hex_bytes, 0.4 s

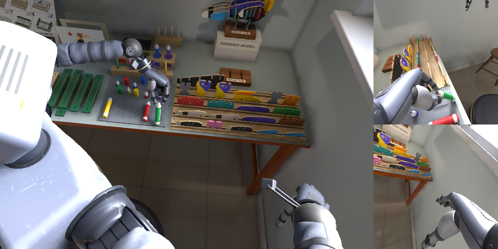R 325 655 184, 0 100 0, 69 0 72, 96, tips 15 -12 123, 21 106 124, 4 106 125, -13 107 122, -28 104 102. L -62 768 618, -3 90 -43, -100 -4 0, 3, tips 15 -33 125, 16 -59 126, 7 -44 73, -10 -40 65, -21 -39 58. Base. Camera 1649, 5 83 55, 100 -6 0

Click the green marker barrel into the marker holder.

8008008008008008000008008008008008008008008008008008008008008008008768176CE8068017F3FFF8187547C481B8A17C48007FF7DC8018017DB8067FA7D8800800800
